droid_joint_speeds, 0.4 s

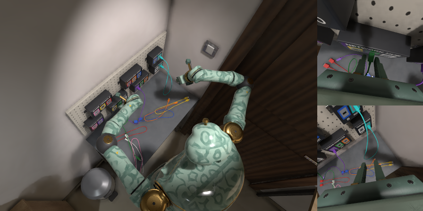R joints 105 68 -85 123 106 -104 97, 480 -322 1154, 49 -9 -87, -17 -98 0, 23. L joints 97 8 -108 77 88 -84 114, 605 34 1005, 51 11 -85, 21 -98 0, 24. Torso joints 378. Base. Camera 102 288 2103, 29 -36 -89, -63 -77 11

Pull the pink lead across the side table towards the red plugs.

[0.00, 0.00, 0.00, 0.00, 0.00, 0.00, 0.00, 0.79, 0.12, 0.04, 0.02, 0.21, 0.11, -0.14, 0.16, 0.78, 0.000, -0.001, 0.000, 0.000]
